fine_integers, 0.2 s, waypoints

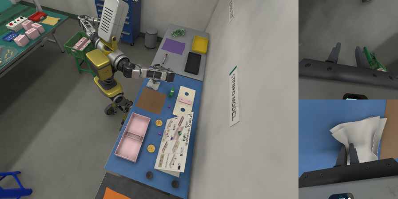R 372 -209 795, -4 -2 -100, -87 -49 4, 9. L 330 360 952, 0 0 -100, -85 52 0, 40. Base. Camera -367 -807 1932, 41 35 -84, 74 -67 8
37233,-20862,79506,26798,-15734,-323,852,32989,35952,95194,15360,-27394,43,4013,0,0,0

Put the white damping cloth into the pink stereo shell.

37014,-20970,80210,26740,-15725,-379,517,32993,35936,95209,15361,-27395,37,4013,-9,0,-2
